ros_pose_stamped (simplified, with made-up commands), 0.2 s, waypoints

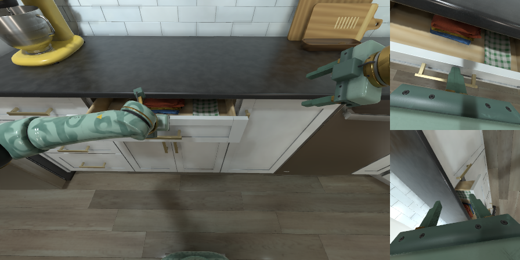R 522 -304 278, 61 23 -76, -79 21 -58, 66. L 558 134 104, 65 0 -76, 0 -100 1, 0. Base. Head 0 50. Camera 192 0 505, 64 0 -77, 0 -100 0
right_pose: {position: {x: 0.5216, y: -0.3042, z: 0.2776}, orientation: {x: -0.616, y: 0.706, z: -0.122, w: 0.328}}
right_gripper: {position: 0.0665}
left_pose: {position: {x: 0.5576, y: 0.1344, z: 0.1042}, orientation: {x: 0.938, y: 0.002, z: 0.348, w: 0.003}}
left_gripper: {position: 0.0000}
base: {forward: 0.0000, left: 0.0000, turn_left: 0.000}
head: {pan: 0.000, tilt: 0.873}

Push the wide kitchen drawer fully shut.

right_pose: {position: {x: 0.5222, y: -0.3043, z: 0.2772}, orientation: {x: -0.616, y: 0.706, z: -0.121, w: 0.327}}
left_pose: {position: {x: 0.5815, y: 0.1353, z: 0.1033}, orientation: {x: 0.928, y: 0.000, z: 0.372, w: 0.006}}
base: {forward: 0.0001, left: -0.0001, turn_left: 0.000}
